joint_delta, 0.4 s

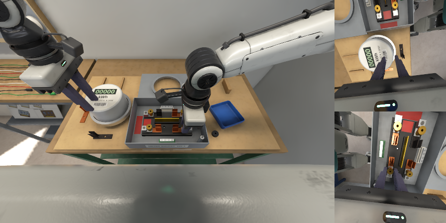R joints 109 25 -110 123 98 -71 4, 325 -68 76, 0 0 -100, 100 0 0, 24. L joints 109 63 -95 121 103 -95 -32, 374 264 164, 0 0 -100, -100 0 0, 34. Torso joints 338. Base. Head 0 57. Camera 140 0 473, 54 0 -84, 0 -100 0

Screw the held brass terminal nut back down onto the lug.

R500500500500499501500476 B500500500 E500499
